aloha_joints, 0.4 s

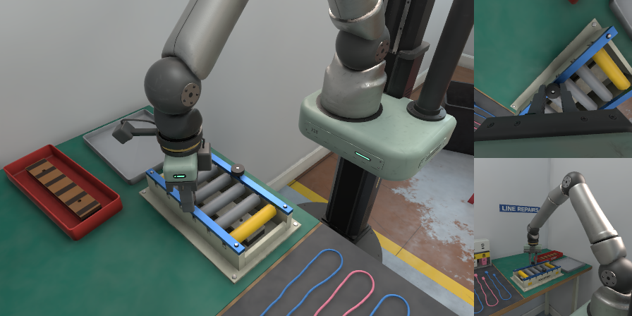R joints 4 30 7 103 -5 46 45, 550 5 75, 0 0 -100, -64 -76 0, 24. Torso joints 461. Base. Camera 786 392 539, -52 -57 -64, -73 68 -1
[0.077, 0.532, 0.115, 1.805, -0.085, 0.812, 0.782, 0.22, 0.461, 0.000, 0.000, 0.000]

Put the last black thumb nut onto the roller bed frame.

[-0.111, 0.532, -0.125, 1.809, 0.083, 0.807, 1.602, 0.00, 0.461, 0.000, 0.000, 0.000]
